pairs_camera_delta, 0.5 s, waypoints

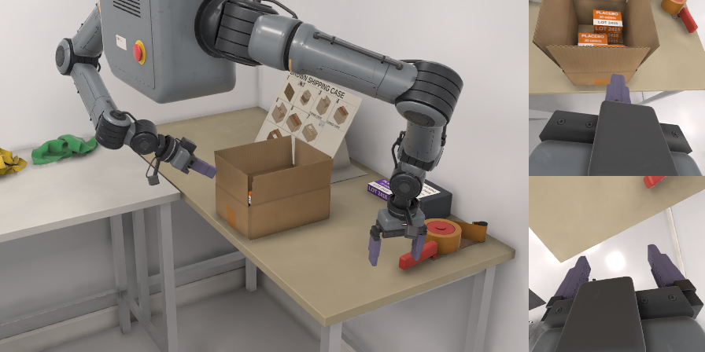R 299 184 1680, -4 85 53, 97 -9 23, 94. L -141 -11 1923, 77 41 49, 34 39 -86, 0. Base. Camera 972, 1 -91 -41

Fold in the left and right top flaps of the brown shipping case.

R: position x=+24 y=-89 z=+139 rotation rx=+1.8 ry=-4.4 rz=-9.1 | L: position x=+0 y=+3 z=+1 grip=+2 | base forward=+0 left=+0 turn_left=+0.0
